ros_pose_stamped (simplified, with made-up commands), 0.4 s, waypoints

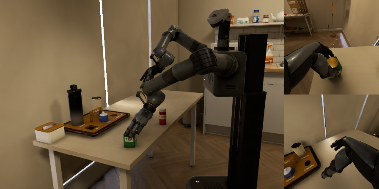R 509 -113 998, 57 12 -82, 20 -98 -1, 92, tips 17 -7 123, 29 101 125, 6 101 125, -13 40 67. L 573 311 825, 53 -9 -84, -17 -99 0, 52, tips 17 -12 124, 27 -80 125, 6 -80 125, -13 -40 67. Base. Camera 465 1370 1269, 4 -97 -24, -100 -4 -3
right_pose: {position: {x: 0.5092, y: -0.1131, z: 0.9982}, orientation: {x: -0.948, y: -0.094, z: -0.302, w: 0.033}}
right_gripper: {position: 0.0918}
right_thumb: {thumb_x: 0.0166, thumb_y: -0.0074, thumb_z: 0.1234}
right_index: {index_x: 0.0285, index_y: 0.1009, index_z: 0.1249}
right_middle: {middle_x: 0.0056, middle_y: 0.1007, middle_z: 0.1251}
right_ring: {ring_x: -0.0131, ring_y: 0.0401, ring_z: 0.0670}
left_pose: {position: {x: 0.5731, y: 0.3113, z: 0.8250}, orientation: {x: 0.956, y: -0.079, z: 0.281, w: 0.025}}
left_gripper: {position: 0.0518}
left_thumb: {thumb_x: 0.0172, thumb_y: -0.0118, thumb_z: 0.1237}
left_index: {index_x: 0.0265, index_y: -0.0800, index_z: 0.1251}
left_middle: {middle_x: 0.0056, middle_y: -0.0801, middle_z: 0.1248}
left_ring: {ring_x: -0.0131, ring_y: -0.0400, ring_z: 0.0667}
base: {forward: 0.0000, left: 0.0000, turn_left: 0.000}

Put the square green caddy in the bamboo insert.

right_pose: {position: {x: 0.5097, y: -0.1126, z: 0.9980}, orientation: {x: -0.948, y: -0.094, z: -0.302, w: 0.033}}
right_gripper: {position: 0.0916}
right_thumb: {thumb_x: 0.0165, thumb_y: -0.0075, thumb_z: 0.1233}
right_index: {index_x: 0.0282, index_y: 0.1009, index_z: 0.1249}
right_middle: {middle_x: 0.0056, middle_y: 0.1009, middle_z: 0.1251}
right_ring: {ring_x: -0.0134, ring_y: 0.0406, ring_z: 0.0662}
left_pose: {position: {x: 0.5767, y: 0.3102, z: 0.8108}, orientation: {x: 0.957, y: -0.079, z: 0.279, w: 0.026}}
left_gripper: {position: 0.0366}
left_thumb: {thumb_x: 0.0179, thumb_y: -0.0257, thumb_z: 0.1222}
left_index: {index_x: 0.0256, index_y: -0.0724, index_z: 0.1240}
left_middle: {middle_x: 0.0056, middle_y: -0.0736, middle_z: 0.1231}
left_ring: {ring_x: -0.0131, ring_y: -0.0400, ring_z: 0.0637}
